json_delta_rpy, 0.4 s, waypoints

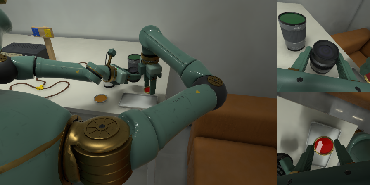R 584 -317 863, 1 1 -100, -91 -40 -1, 47. L 683 -244 868, 66 -65 -38, -70 -71 0, 56. Camera -94 -321 1319, 81 6 -58, 6 -100 -1

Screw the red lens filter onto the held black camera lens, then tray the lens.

{"right": {"position": {"x": 0.9, "y": 4.5, "z": 74.8}, "rotation": {"roll": -0.3, "pitch": 0.2, "yaw": 1.5}, "grip": 0.40}, "left": {"position": {"x": -63.2, "y": -18.4, "z": 22.4}, "rotation": {"roll": -0.3, "pitch": 0.2, "yaw": -17.2}, "grip": 0.45}}
